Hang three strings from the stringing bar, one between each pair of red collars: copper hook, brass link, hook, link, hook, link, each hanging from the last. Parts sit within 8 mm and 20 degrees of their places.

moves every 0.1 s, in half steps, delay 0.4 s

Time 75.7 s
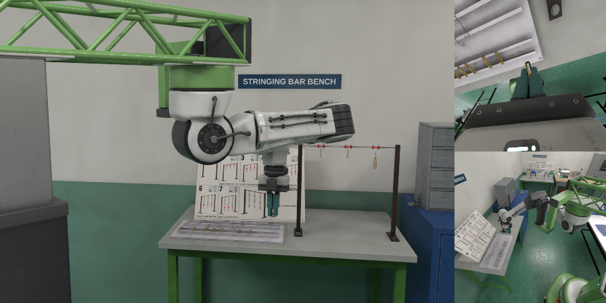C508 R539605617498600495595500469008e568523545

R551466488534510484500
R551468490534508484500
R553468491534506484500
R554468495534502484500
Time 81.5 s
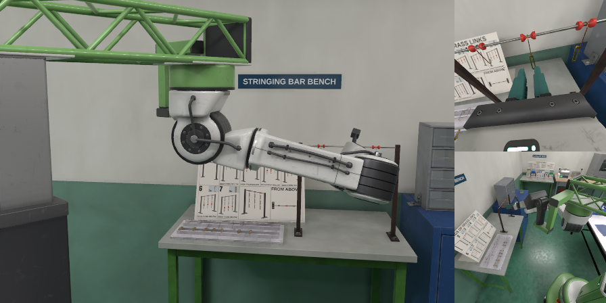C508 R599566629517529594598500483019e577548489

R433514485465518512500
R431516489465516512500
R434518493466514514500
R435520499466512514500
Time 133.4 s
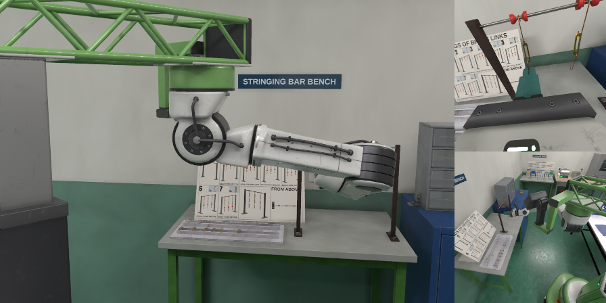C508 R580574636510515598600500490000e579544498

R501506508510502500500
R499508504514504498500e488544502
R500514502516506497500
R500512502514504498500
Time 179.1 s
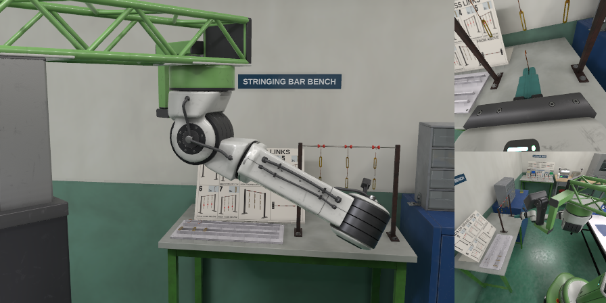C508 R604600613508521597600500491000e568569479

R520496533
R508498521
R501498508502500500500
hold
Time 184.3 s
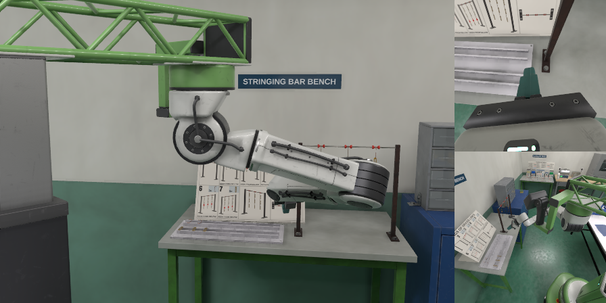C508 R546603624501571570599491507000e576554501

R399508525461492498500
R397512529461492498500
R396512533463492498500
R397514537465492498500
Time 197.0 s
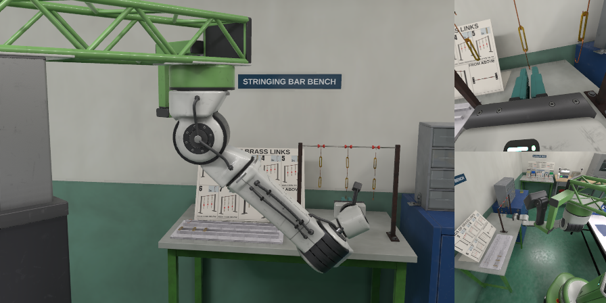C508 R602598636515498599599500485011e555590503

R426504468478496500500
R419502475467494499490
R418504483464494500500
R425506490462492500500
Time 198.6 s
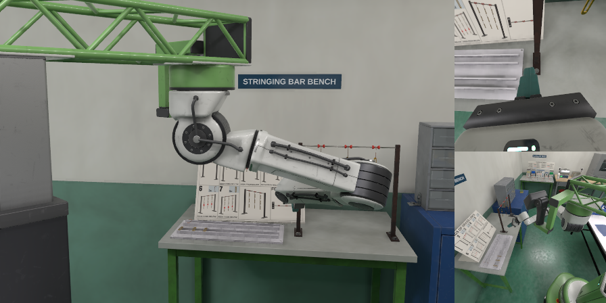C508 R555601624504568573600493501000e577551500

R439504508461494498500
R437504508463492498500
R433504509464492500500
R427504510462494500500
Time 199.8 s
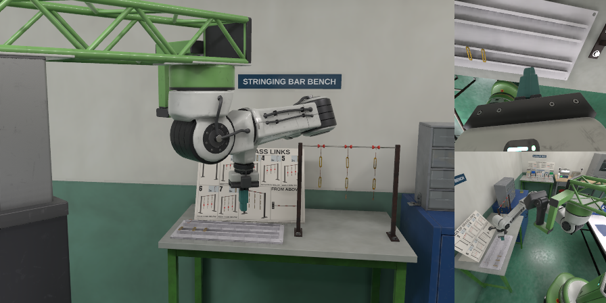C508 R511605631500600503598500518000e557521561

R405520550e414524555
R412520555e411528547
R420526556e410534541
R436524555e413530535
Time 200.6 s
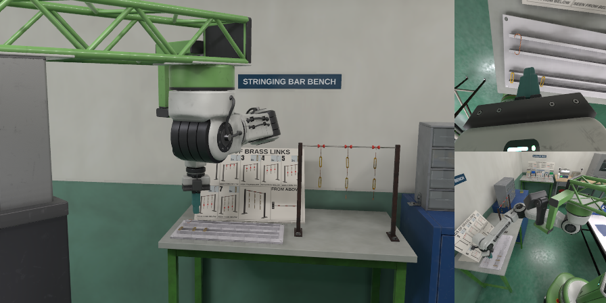C508 R471613649500600499598500519000e523530585

R497508507
hold
hold
hold
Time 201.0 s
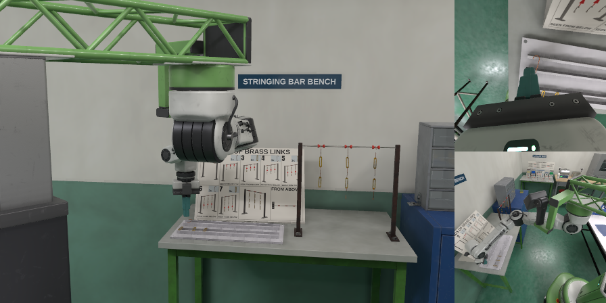C508 R463619658500600499598500519000e509536590

R500506502500498500500
R501514504
R500516502500498500500
R500514502
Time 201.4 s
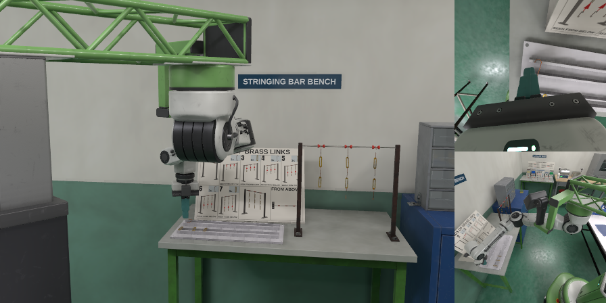C508 R462620659500600499598500519000e508537590

R500510502
R500508500
R500504498
R499502494
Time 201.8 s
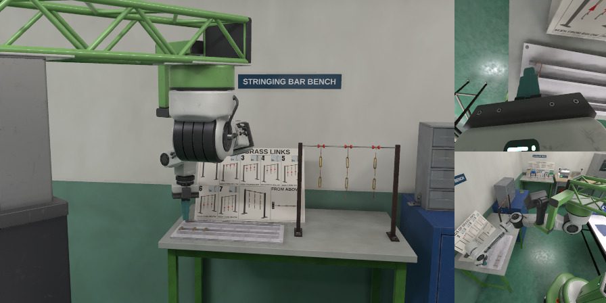C508 R462622659500600499598500520000e506539590

R497502482
R497502472
R498496478
R500492488
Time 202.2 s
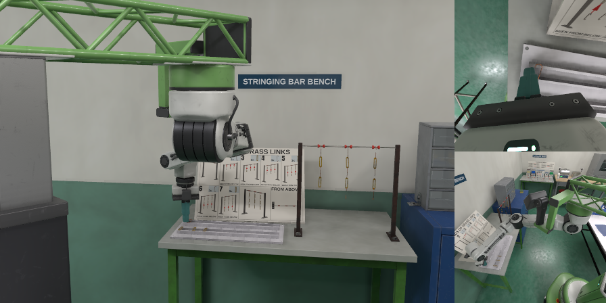C508 R462623659500600500598500520000e506540590

R500484498e506484499
R500482498500502500510e506482499
R503488493504514499500e516486497
R508496488506528499500e525492494
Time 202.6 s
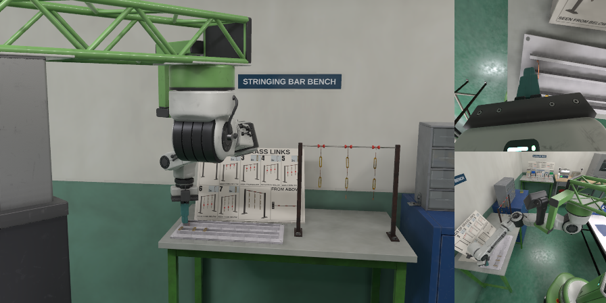C508 R462623655500600500598500520000e510539589

R512498486506536499500e529494491
R514500486506536501500e531494491
R513500484506536501500
R512500486506534499500
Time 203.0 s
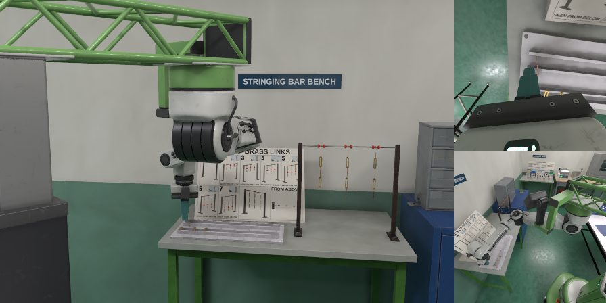C508 R462621654500600502599500513000e512536589

R507498491504522499500
hold
hold
hold
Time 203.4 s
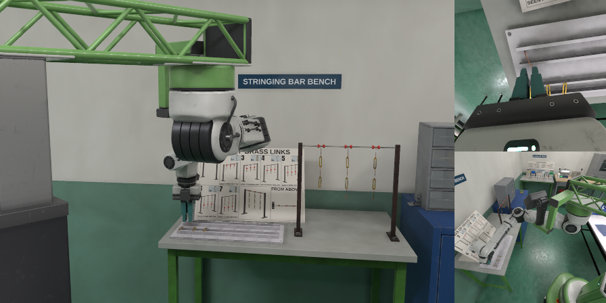C508 R465621651501600506599500487010e518535587

R500504500500496500500
R502506500500494498500
R502508498499492496500
R502506498499492496500
R502506500500492498500
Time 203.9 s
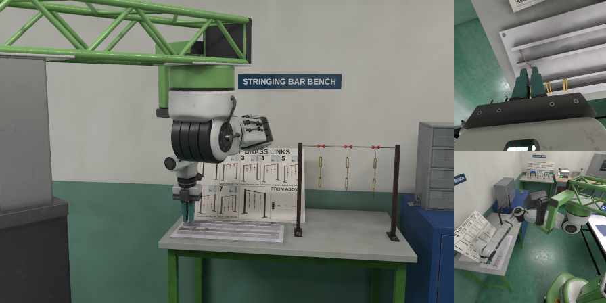C508 R466621650502600507598500480010e520535586

R502506500500494498500
R500508500500494498500
R500508500
R500508500500498500500
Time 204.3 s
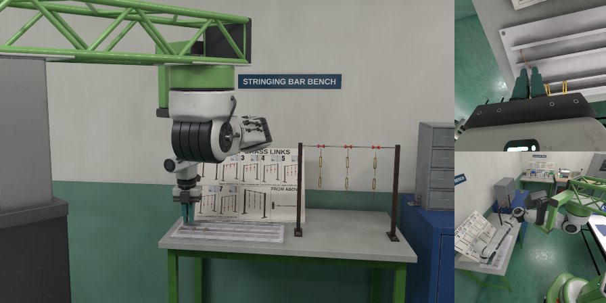C508 R466622650503600507599498485010e519535586

R500508500
R500508500
R500506500
hold
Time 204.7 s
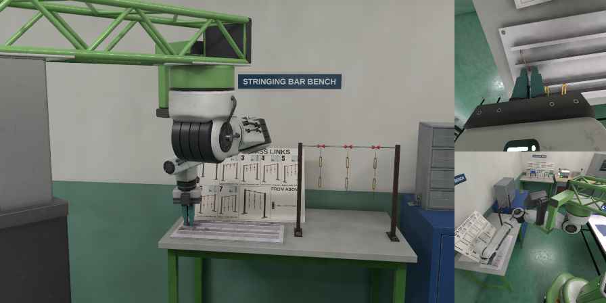C508 R466624650504600507599497489010e519536587

R500500500
R500500500500500500490
hold
hold
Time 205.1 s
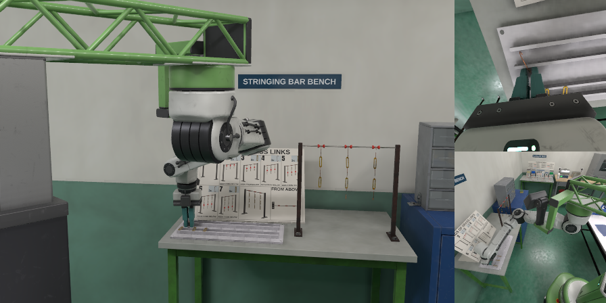C508 R466626650504600507599497490010e518538586

hold
hold
hold
R500496500
R502486498
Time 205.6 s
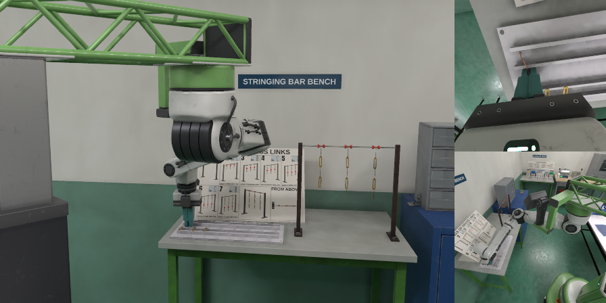C508 R466626650504600507599497490001e518538586

R505472495e508476501
R512456488502500500500
R521448478508500499500
R536444470518500497500
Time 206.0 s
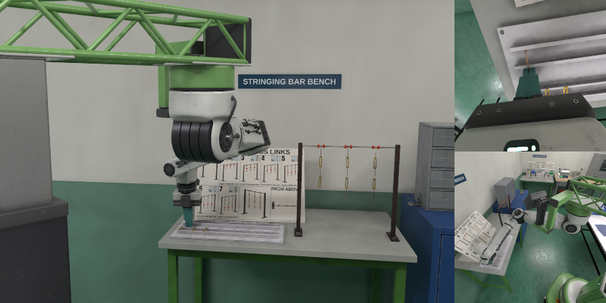C508 R466625650504600507599497490000e518538586

R547444464528500497500
R555452465534500496500
R555460467536500496500e584472445
R554468469538500496500e576486445
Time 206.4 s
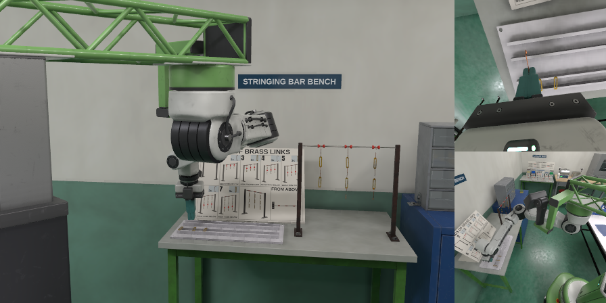C508 R470616647505599511599496489000e524531585

R554474473538500498500e573500441
R555478477538500498500
R555482479538500496500
R554482481540500495500
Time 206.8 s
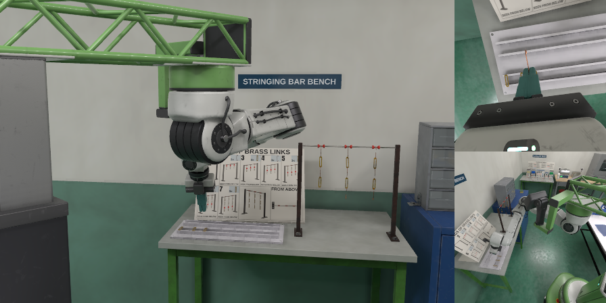C508 R481606640508593535599496489000e542524575

R554486485540500495500
R557488487540500495500
R559488486540500495500
R561490486540502497500
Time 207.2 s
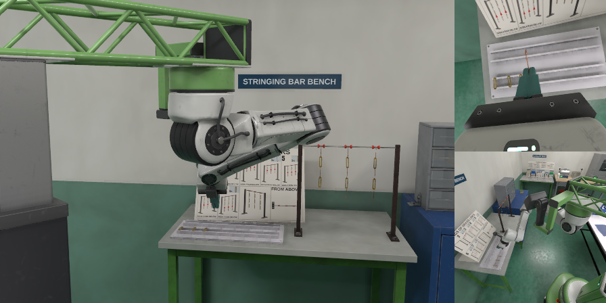C508 R492601635510580560599497488000e556526562

R563490488540502497500
R565492489540500495500
R569492491539500493500
R577494489540500495500e519544410
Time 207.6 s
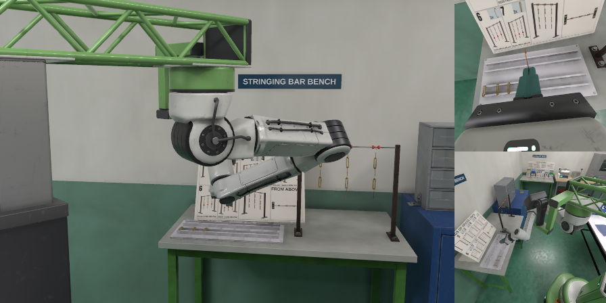C508 R504598631512559580599498487000e566535548

R585494488538500496500e515540406
R597496486530500497500e513526407
R606498489522500496500e513508417
R612496490512500498500
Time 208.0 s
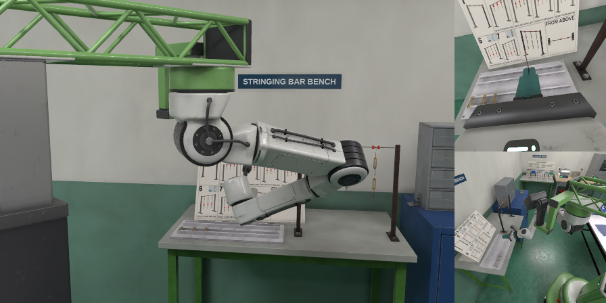C508 R518596629513534593599499486000e573547530

R612498492
R613502495
R611506500
R607508507e503490479
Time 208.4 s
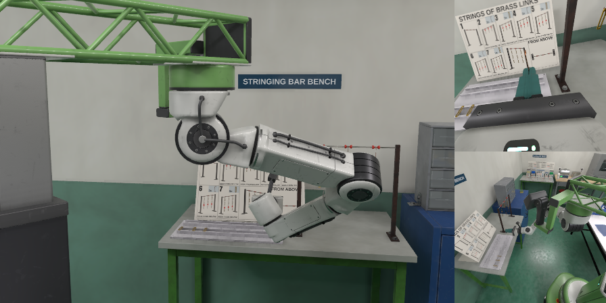C508 R539596626514515598599500486000e576552511

R597510512e502492500
R581510523e502492512
R561508528e500496526
R538506532
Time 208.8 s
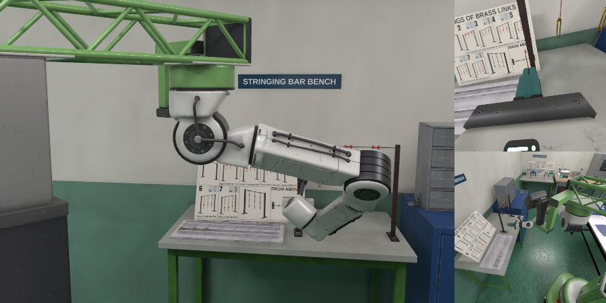C508 R562596625514514598599500486000e578548500

R519502529
R507500517
R501500506
R500500500
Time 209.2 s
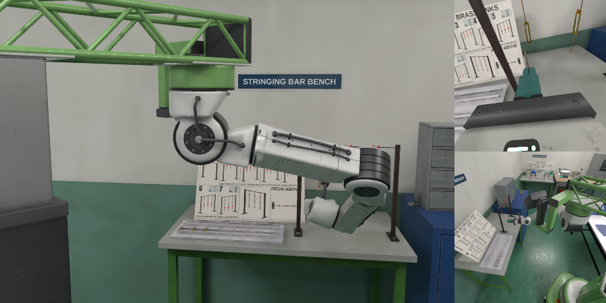C508 R578598630514514598599500486000e578547502

hold
hold
R501484506498500500500
R500472512494498501500
R501476516
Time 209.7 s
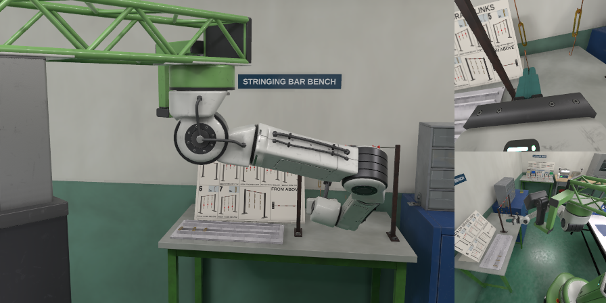C508 R580599633514514598599500486000e578547506

R501488516
R500496514
R502498512
R502502510502502500500
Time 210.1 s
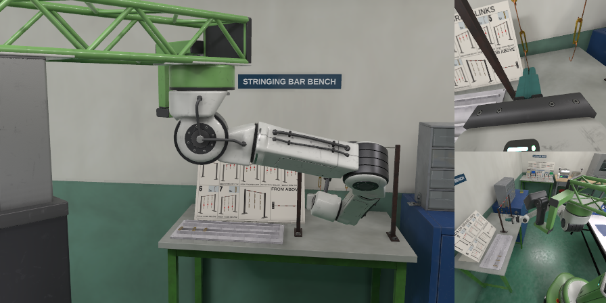C508 R580595635513517598599500486000e578545506

R500502510506502499500
R500506510510500500500
R501510508514500500500
R501512506516502497500
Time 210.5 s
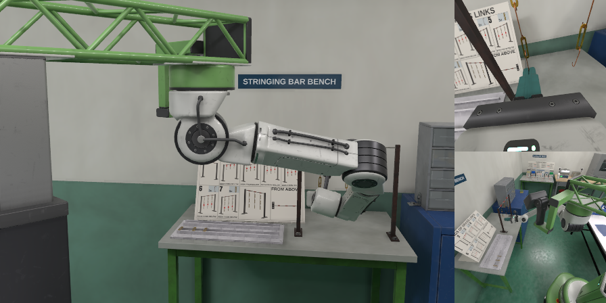C508 R580595638513517598599500486000e578544509

R501512504514502498500
R500508502510500498500
R500502500504500499500
hold
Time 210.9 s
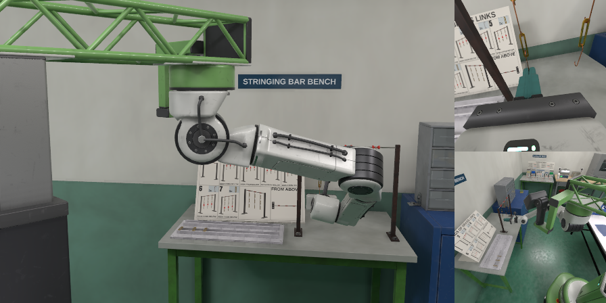C508 R580597640514509599599501486000e577548511

hold
hold
R500500500500500500510
hold
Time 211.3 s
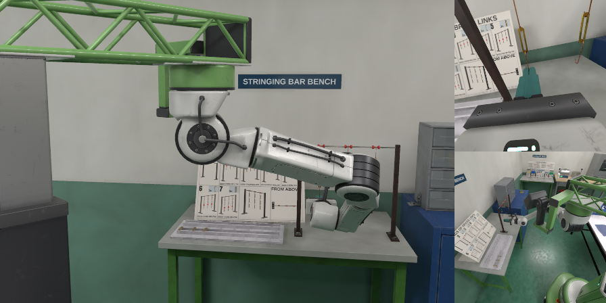C508 R580598640515503599599500485000e576552512

hold
hold
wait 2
R497498492
R494498477
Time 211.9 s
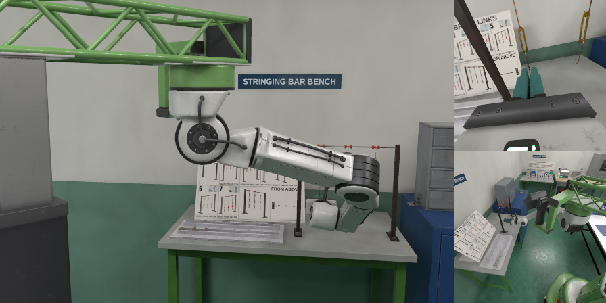C508 R580598640515503599599500485011e576552512

R484500462
R471502450
R451504447
R430504447e493524448
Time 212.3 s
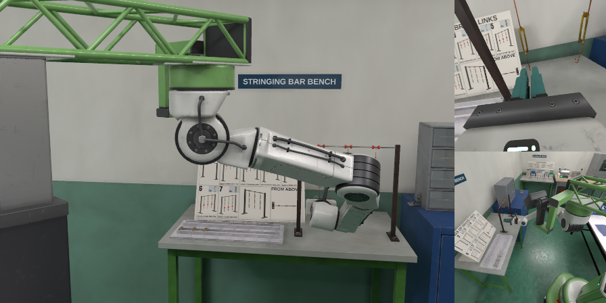C508 R580598639515503599599501485011e576552512

R412506456500500500508
R403508465
R397510477498500500500
R400510486492504501500e487534506
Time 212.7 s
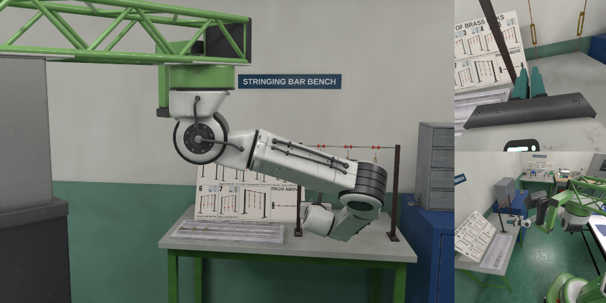C508 R572598629515503599599500485011e576555501

R412506494484508503500e494518525
R427504498474514504500e501500542
R441504500469516507500e503488556
R449508500467516508500
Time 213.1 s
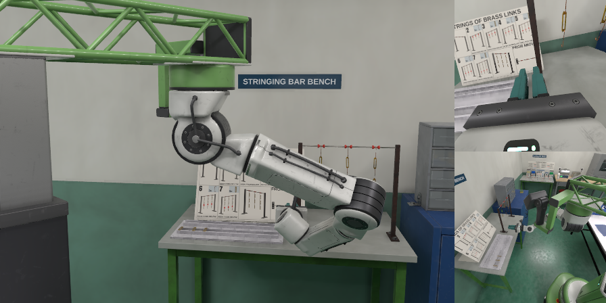C508 R552600622515505599599501484018e573563494

R456508501465516508500
R456504503465516510500
R458504503465516512500
R458504503465514512500
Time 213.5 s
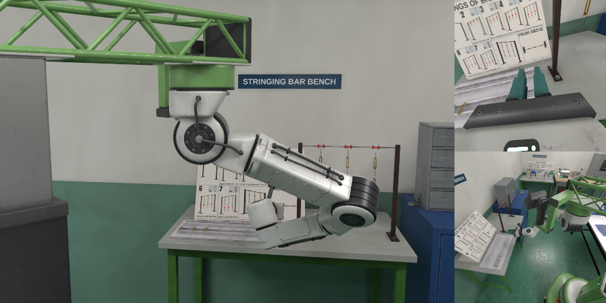C508 R537601622524524594597501475019e572564503

R460504503466512514500
R460504505466510514500
R462506504466510514500
R462506504464508516500
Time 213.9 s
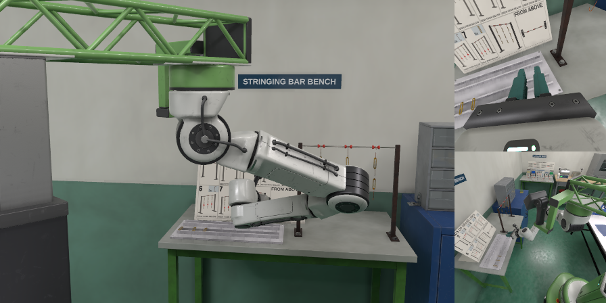C508 R528603623531548582593501464019e572561518

R460504503464504516500
R460504503466502516500
R462506504466500516500
R463506506464496516500
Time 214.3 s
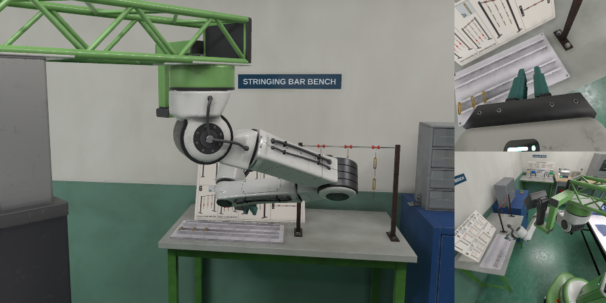C508 R520604624530570565591500458019e569557532

R460506505464494516500
R460506505466492516500
R462506504466490516500
R463506506466490514500
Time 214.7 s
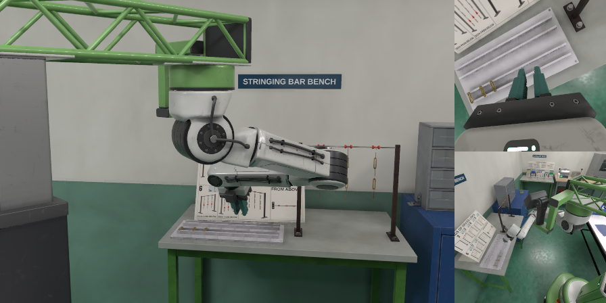C508 R512605624522587545590500457019e565553542

R461508507465488512500
R459510507465486512500
R459510507467484511500
R457512507467484510500
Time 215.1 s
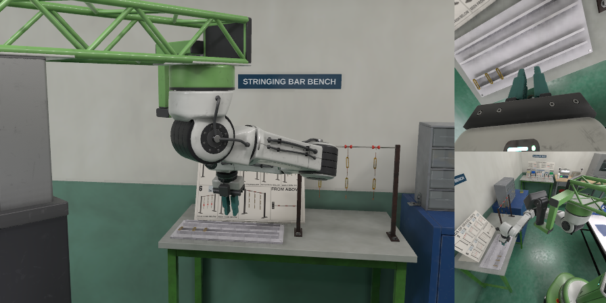C508 R503607626509597522593500463019e561549552

R457514507467484508500
R455518509469484507500
R455522509475486506500
R457526509482490503500
